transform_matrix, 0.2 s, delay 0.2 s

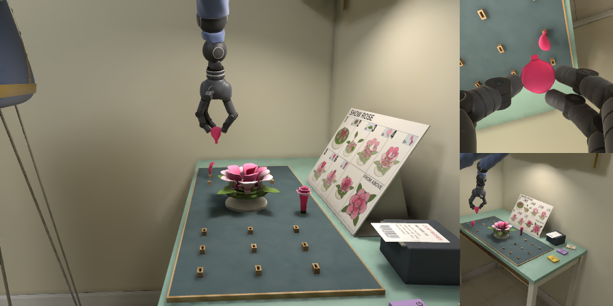R 716 144 1007, 8 28 -96, -80 59 11, 30, tips 0 -27 177, 15 30 179, -15 22 177. Base. Camera 436 -926 1174, 28 93 -23, 96 -29 -2
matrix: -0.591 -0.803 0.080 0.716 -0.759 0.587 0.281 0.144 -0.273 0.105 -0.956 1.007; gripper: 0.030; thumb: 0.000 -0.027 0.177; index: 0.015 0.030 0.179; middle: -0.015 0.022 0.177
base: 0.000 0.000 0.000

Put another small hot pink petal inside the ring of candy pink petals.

matrix: -0.346 -0.938 -0.012 0.716 -0.898 0.328 0.295 0.105 -0.272 0.113 -0.956 1.008; gripper: 0.015; thumb: 0.000 -0.021 0.175; index: 0.015 0.021 0.176
